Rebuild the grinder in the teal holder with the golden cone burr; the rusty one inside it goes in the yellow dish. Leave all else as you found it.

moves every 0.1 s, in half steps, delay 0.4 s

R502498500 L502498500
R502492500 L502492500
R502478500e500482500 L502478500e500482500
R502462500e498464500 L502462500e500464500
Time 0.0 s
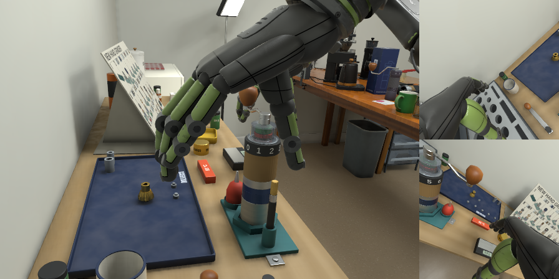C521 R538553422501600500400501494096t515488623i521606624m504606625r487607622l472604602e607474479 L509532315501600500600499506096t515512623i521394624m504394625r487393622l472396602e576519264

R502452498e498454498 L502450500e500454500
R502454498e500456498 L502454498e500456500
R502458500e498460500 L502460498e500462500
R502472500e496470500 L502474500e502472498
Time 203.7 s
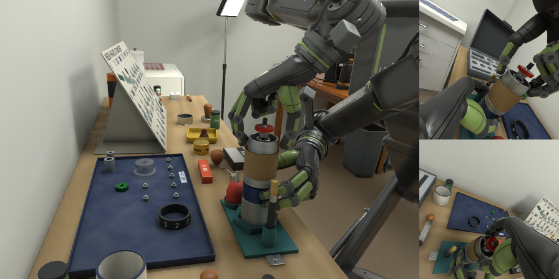C521 R526547369500600501400500495055t516512624i524582625m507582626r490541560l479540555e532489442 L526569370411537473471500596047t515484624i524422625m506422625r490457556l478458550e583510353

R502498502500398498500e473520573
R502498502500404498500r500500502l500500502
R502498502500412500500r500500502e488518539
R500500500500418500500
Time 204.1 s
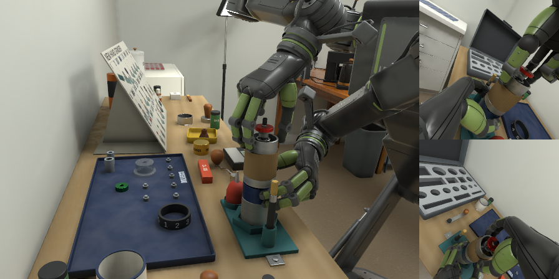C521 R526547369500600501426501433055t515512624i524582625m507582626r490541563l478540557e524491460 L526569370411537473471500596047t515484624i524422625m506421625r490457556l478458550e584510353

R500498500500420498500r500499501l501500501
R502500502500418498500e497536490
R500500502500416500500
R502498500500414502500
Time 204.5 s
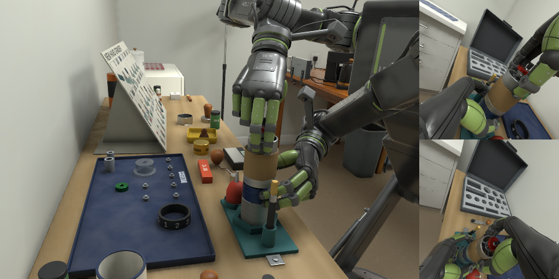C521 R527547370500600501491501400055t515512624i524582625m507582626r490541566l478540559e521495469 L526569370411537474471500596047t515484624i524422625m506421625r490457556l478458550e584510353

R504498502500408500500
R504498502500402500500
R502500500500402500500e538504400 Le500502500
R502498500500410500500
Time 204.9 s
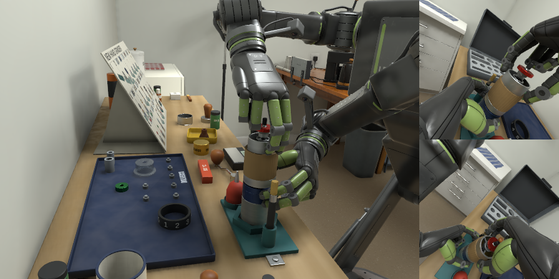C521 R526547370500600501543500410055t515512624i524582625m507582626r490540566l479540559e521503464 L526569370411537473471500596047t515484624i524422625m506421625r490457556l478458550e584510353

R502496500500420502500
R504498502500448502500
hold
hold
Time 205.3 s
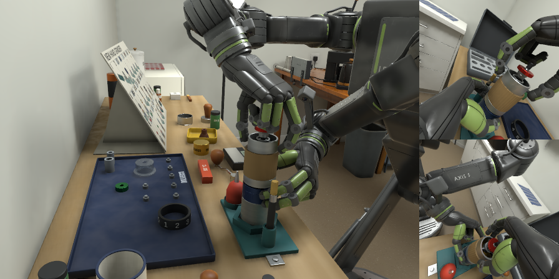C521 R526547370501600500594499466055t515512624i524582625m507582626r490540566l479540559e528505445 L526569370411537474471500596047t515484624i524422625m506422625r490457556l478458550e584510353

R500498504
Rt500505500i500495500m500495500
Rt500510500i500490500
Rt500505500i500495500m500495500
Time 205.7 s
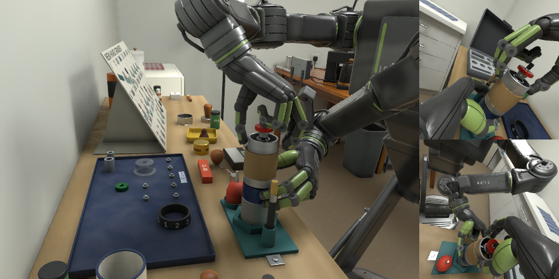C521 R526547370501600499598499481055t515512624i524582625m507582626r490540566l479540559e534504436 L526569370411537474471500596047t515484624i524422625m506421625r490457556l478458550e584510353

Rt500499500i500495500m500494500
Rt499500500i500499500m500499500
Rt500509499i499496499m499498499r500500499l500500499
Rt501518497i499493499m499495498r500500497l500500497
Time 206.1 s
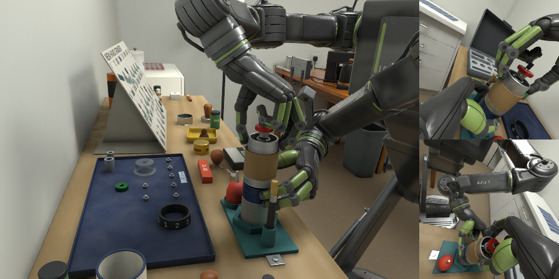C521 R526547370500600500598500481045t515516625i524575626m507577626r490540566l479540559e534504436 L527569370411537474471500596047t515484624i524422625m506422625r490457556l478458550e584510353

Rt502523495i499490498m500491497
R502498502500502500500t501521496r500500497l501500497
R502500500500530500500t501521496i499489498m500490498r500500497
R504500500500562500500r500500497l501501498e453508577
R502500504500582500500r500500497l500501498
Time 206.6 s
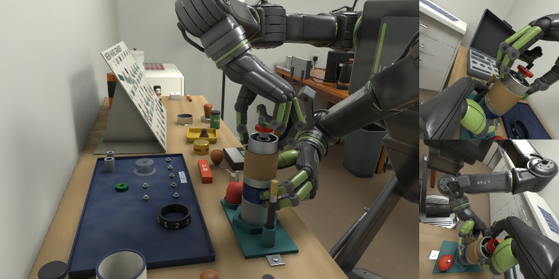C521 R526547370500600500598500480042t516518624i524573625m506575625r490540564l479540557e534504437 L526569370411537473471500596047t515484624i524422625m506421625r490457556l478458550e584510353

R502500504498594500500r500501497l500500498
R502500500498602500500r500501497l500500498e465488596
R502500500498598500500e479460574
R502500500500590500500
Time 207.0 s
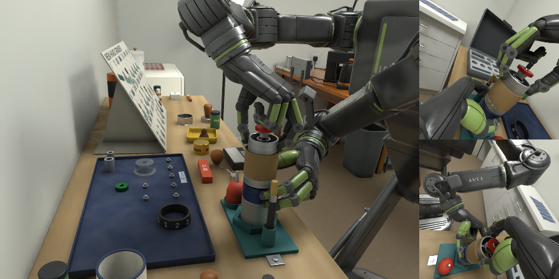C521 R526547370500600501588500452041t515518624i524572625m506575625r490540561l479540555e526505450 L526569370411537474471499596047t515484624i524422625m506422625r490457556l478458550e584510353

R502500500500582500500t503521496m500490497r500501499l500501499
R500500500500578502500
R500500500500578502500
R500500500500580502500m499489497r499501499e509466485
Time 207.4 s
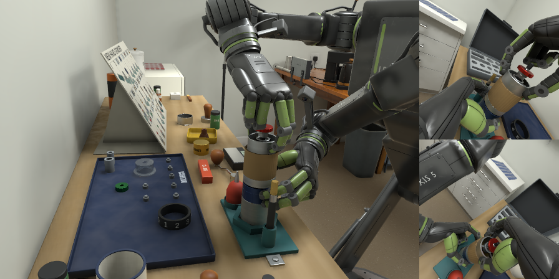C521 R526547370500600500535500406041t514518624i524572625m506575625r490541557l479540552e521498467 L526570370411537474471500596047t515484624i524422625m506422625r490457556l478458550e584511352

R500500500500582502500e503504472
R498500500500588500500e504518459
R500498500500598500500
R502498500502606500500
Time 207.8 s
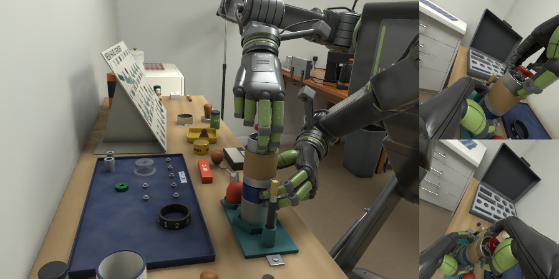C521 R527547370501600500471500404041t515518624i525573626m507576625r490542557l478541551e522488468 L526569370411537474471500596047t515484624i524422625m506422625r490457556l478458550e584510353

R502498500502610502500
R500498500502612502500e545496405
R500498500502612500500
R500498502500610500500e554512410
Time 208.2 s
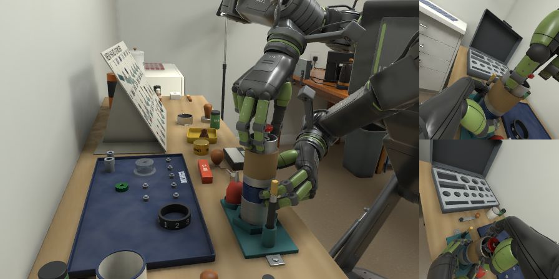C521 R526547370501600499422500438041t515518624i525573626m506576625r490542556l478541551e525489457 L526569370411537473471500596047t514484624i524422625m506422625r490457556l478458550e584510353

R502498504500608500500
R504498504502598500500
R504498502502560500500
hold
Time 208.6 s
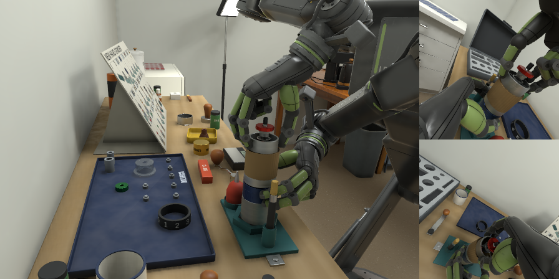C521 R526547369501600500403501525041t516518624i525573626m506575625r490542556l478541551e535490438 L527569370411537474471500596047t514484624i524422625m506422625r490457556l478458550e583510353

hold
Rt501520496r500501500
Rt500509499i499495499m500495499
R502498502498492500500t500499500i500501500m500501500r500499500
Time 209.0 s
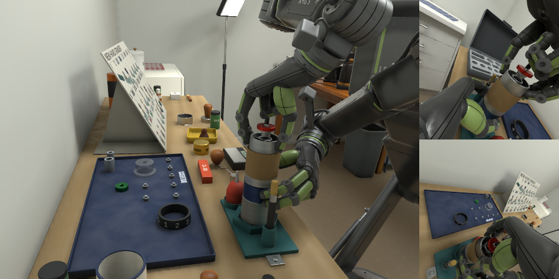C521 R526547369500600501425500566041t516518625i525573626m506575625r490542556l478541551e542494428 L527569370411537474471500596047t515484624i524422625m506422625r490457556l478458550e584510353

R502496502498478500500t500498500i500502500m500502500r500499500
R500496500500460500500t500496500i500504500m500504500e480484526
R500498500500432500500t499494500i500508500m500506500r500499502l500499501
R502498502500408500500t499496500i499507500m500504500r500499504l501497503
